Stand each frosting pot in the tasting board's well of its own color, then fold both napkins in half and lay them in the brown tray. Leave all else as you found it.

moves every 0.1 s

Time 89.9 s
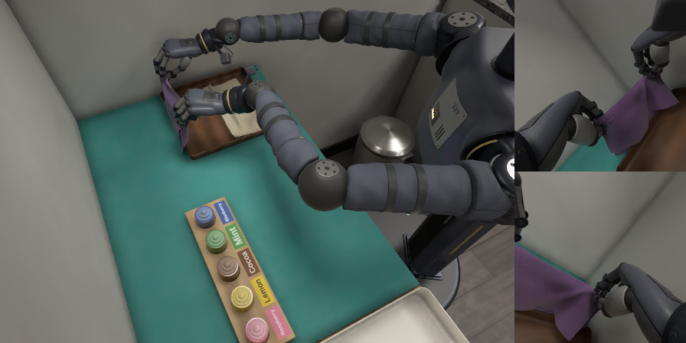C555 R434675459446583485420444477000t516541623i522555626m504556625r487551622l472553609e556653491 L454675419444583503583556496000t515459623i520444624m504444624r488448622l472446610e531637341

R519522509502500495500 L519523510500500495500
R521523510502500494500e513504518 L521524511500500493500
R522523511502500493500 L521523511499500493500
R522523511502500493500 L522523511499500493500
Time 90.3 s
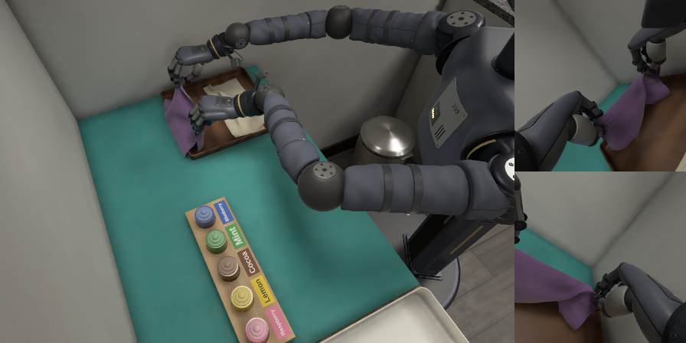C555 R442685464453588487416452476000t516541623i522555626m504556625r487551622l472553609e561655499 L462685423452588503587548495000t515459623i520444624m504444624r488448622l472446610e531641344

R522523510502500493500 L522523511500500493500
R521522510501500493500 L521522511500500493500e502508508
R521522511501499493500 L521522511500500493500e502507509
R521521511502499493500 L521521511499500493500e502507510
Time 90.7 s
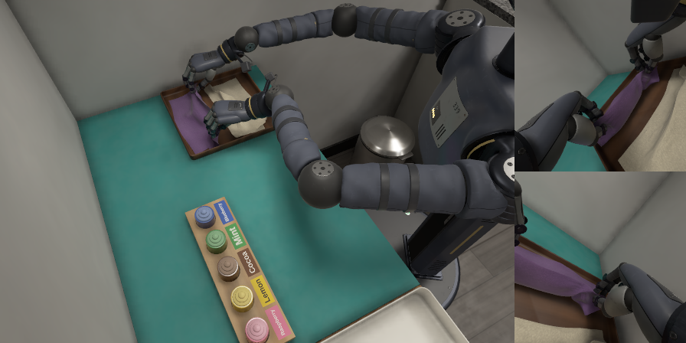C555 R452695468462592489412461475000t516541623i522555626m504556625r487551622l472553609e567657504 L472694428461592502592539495000t515459623i520444624m504444624r488448622l472446610e532645347

R520517509502500495500 L520518510499500495500e502508509
R517512508501500497500 L516511508500500497500
R510505504m500497499 L510505505
R503501501
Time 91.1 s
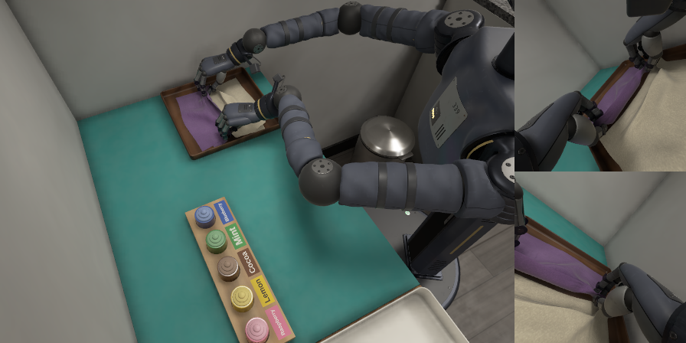C555 R459700472467594491410466474000t516541623i522555626m504556625r487551622l472553609e572658509 L479700431466594502594534495000t515459623i520444624m504444624r488448622l472446610e532648350

hold
hold
hold
hold
Rt500504498i499497498m500501499r500504500l500504501 Lt501497499i500501500m500498500r499496500l500496500
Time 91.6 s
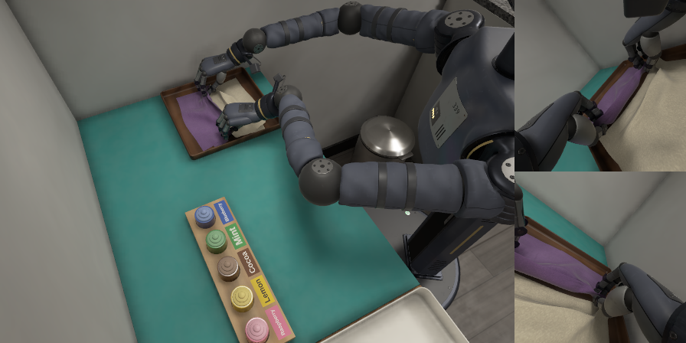C555 R459700472467594491410466474000t516541623i522555626m504557625r487551622l472553609e572658509 L479700431466594502594534495000t515459623i520444624m504444624r488448622l472446610e532648350

Rt499492501i499507500m500508500r500514501l499510501 Lt500509501i501493501m500492501r500492500l500489500
Rt499485501i499513500m500512500r500516500l500517500 Lt500516502i501487501m500487501r500488500l500485500
Rt499483502i500515501m500511501 Lt500517502l499488500
Ri500509500r500508499 L500500500r500491500l500492500
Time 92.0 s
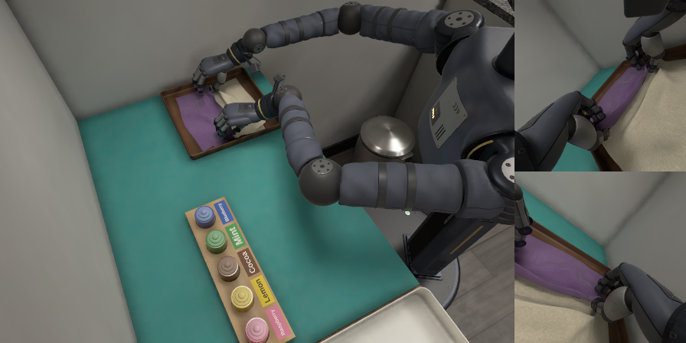C555 R459700472467594491410466474023t515529624i521566626m504567625r487566622l472567610e572658509 L479700431466594502594534495023t515471624i521433625m504433625r488437622l472432610e532648350

Rt500495500l501504500 Lr500493500
hold
Rt500498500
Lt500502500
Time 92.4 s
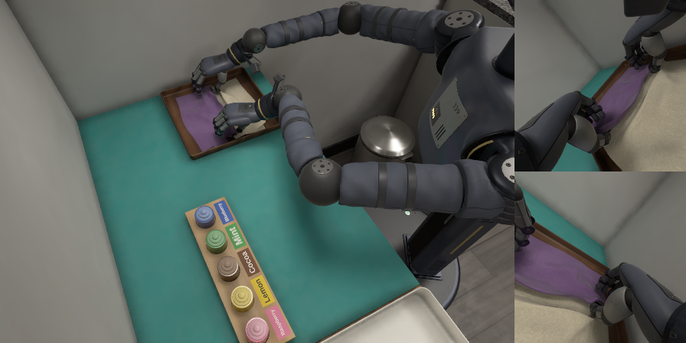C555 R459700472467594491410466474029t515525624i521569625m504569625r487570622l473571610e572658509 L479700431466594502594534495028t515475624i521431625m504431625r488430622l472428610e532648350

R501499500t500498501 L501499500
R503492501 L502492501t500503500
R504484503t500497501r500501500l500501500 L504483502i500499500m500499500l500499500
R506476504t500499500 L506477503t500501500
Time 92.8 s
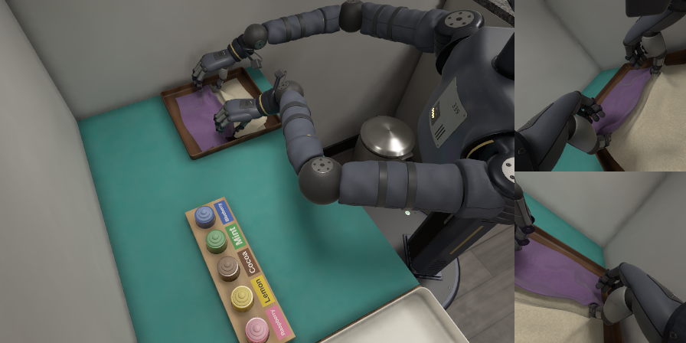C555 R460696472467594491410466474032t515523625i521569625m504569625r487570622l473572610e573657510 L480696432466594502594534495031t515477624i521431625m504431625r488430622l472428610e532646350

R508472503t500497500i500504500m500504500r500504500l500504500 L508473504t500503500i500496500m500496500r500496500l500496500e498483502
R509467504l500504500 L510467504m500496500
R511462505 L511461505t500504500i500496500m500496500r500496500l501496500
R512459506t500495500i500505500m500505500r500505500l500505500e508481511 L512459506t500505500i500495500m500495500r500495500l501495500
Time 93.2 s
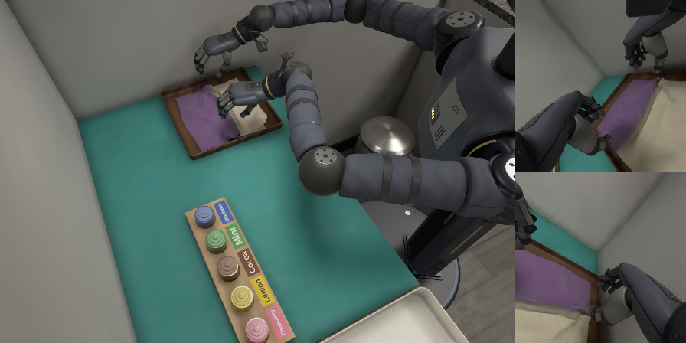C555 R464681474467594491410466474038t515520625i521573625m504573626r487574622l473576610e576652514 L484681434466594502594534495039t515480624i521426625m504426625r488426622l472424610e531639350

R512461505t500497500i500503500m500503500r500503500l500503500e508481510 L512461506
R509469504t500494500i500505500m500505500r500505500l500505500 L509469504t500505500i500495500m500495500r500495500l500495500
R506479503 L506479503
R503489501i500503500 L502490502
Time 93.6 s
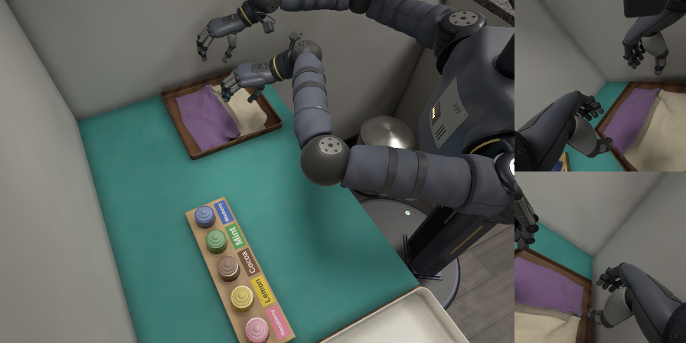C555 R468669476467594491410466474049t515515625i521578625m504579626r487579622l473581610e578646517 L488669436466594502594534495049t515485624i521421625m504421625r488421622l473418610e532632352

hold
L500500500
hold
hold
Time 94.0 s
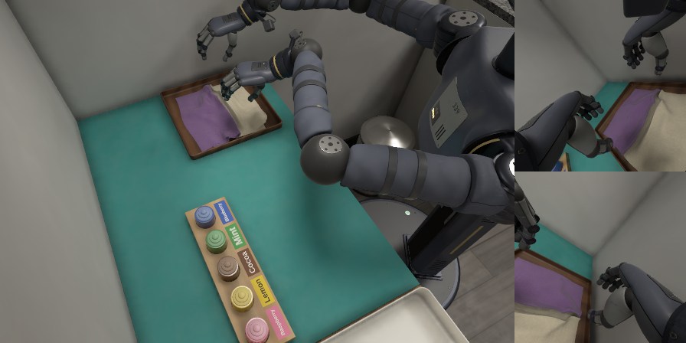C555 R468669476467594491410466474050t515514625i521579625m504579626r487579622l473581610e578645517 L488669436466594502594534495050t515486624i521421625m504421625r488420622l473418610e532631352

hold
hold
hold
R500500500
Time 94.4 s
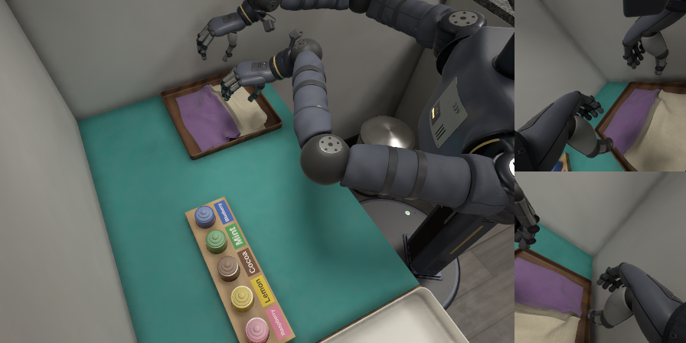C555 R468669476467594491410466474050t515514625i521579625m504579626r487579622l473581610e578645517 L488669436466594502594534495050t515486624i521421625m504421625r488420622l473418610e532632352

done
